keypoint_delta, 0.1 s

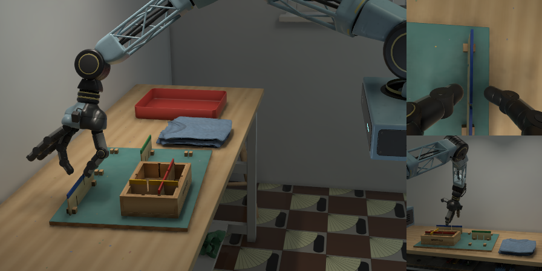R -353 649 1452, -17 93 -33, -98 -11 17, 27, tips 0 -27 176, 30 124 157, 0 23 178, -30 125 157. Camera 755, -1 36 93, 100 3 0

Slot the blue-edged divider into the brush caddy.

R501522501491498501507500498t500505500i500500500m500495500r500499500
